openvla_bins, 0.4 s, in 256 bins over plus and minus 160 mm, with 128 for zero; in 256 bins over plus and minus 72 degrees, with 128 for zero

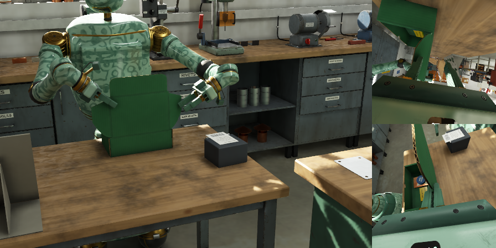R -264 -73 1603, 74 51 44, 33 29 -90, 3. L -7 -68 1685, -81 58 -9, 31 30 -90, 53. Base. Camera 644, -2 -95 -32

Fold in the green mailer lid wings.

128 128 128 128 128 128 1 98 128 130 128 128 128 147 128 128 128
